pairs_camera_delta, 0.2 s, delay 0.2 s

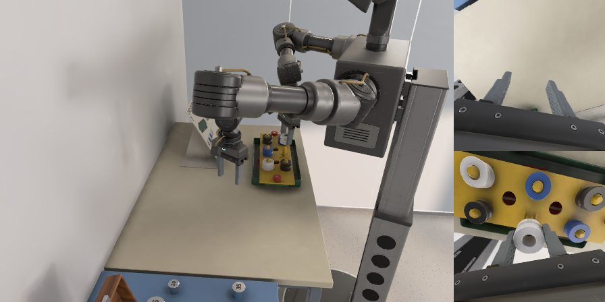R 251 -51 1527, -5 88 48, -34 -47 82, 45. L 8 79 1130, 0 87 50, -75 -33 57, 62. Base. Camera 838, 0 -87 -49

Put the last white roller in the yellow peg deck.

R: position x=-1 y=+42 z=+24 rotation rx=+0.0 ry=-0.2 rz=+0.2 grip=-10 | L: position x=+0 y=+0 z=+0 | base forward=+0 left=+0 turn_left=+0.0
